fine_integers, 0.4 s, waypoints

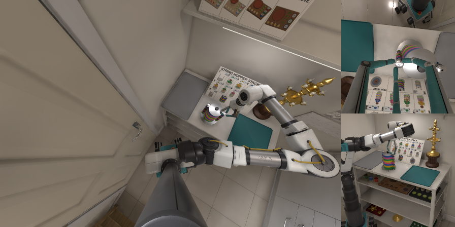R 259 -478 199, -1 0 -100, 90 43 -1, 24, tips 0 -17 199, 18 10 200, -18 1 198. Base. Camera 42 -20 1024, 33 -5 -94, -17 -99 -1
25917,-47808,19889,-16710,-26543,129,2392,0,-1736,19919,1753,990,19974,-1753,145,19839,0,0,0

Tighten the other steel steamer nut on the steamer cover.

25988,-47811,19799,-16579,-26657,14,3299,0,-2177,19917,1956,1156,19919,-2005,1154,19976,3,-60,0
